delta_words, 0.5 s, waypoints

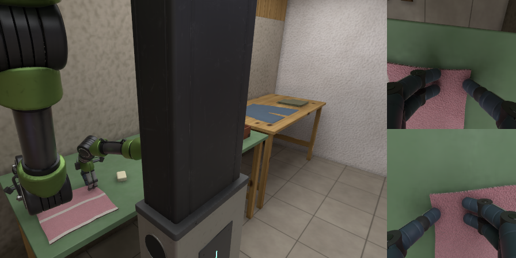R -485 646 943, 0 100 0, 74 0 -67, 28, tips 0 -23 145, 12 22 146, -12 22 146. L -638 644 789, 0 100 0, -74 0 68, 28, tips 0 23 146, 12 -22 147, -12 -22 147. Base. Camera 665, 1 35 94, 100 -2 0

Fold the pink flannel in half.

R down 3 tipaway 0 close 2t500502500i500498500m500496500 L down 4 tipaway 0 close 3t500497499i500502499m500502500 B500500500
